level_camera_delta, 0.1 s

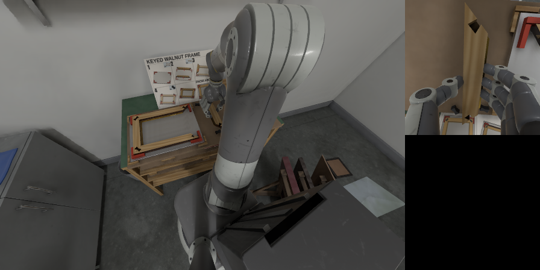R 64 563 549, 0 100 1, -95 0 -32, 33, tips 0 -29 175, 30 28 178, 0 27 178, -30 27 178. Base. Head -29 56. Camera 664, 0 83 56, 100 0 0

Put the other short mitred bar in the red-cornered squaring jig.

R437499485500501500486t500511497i500494498m500494499r500494498 E500499
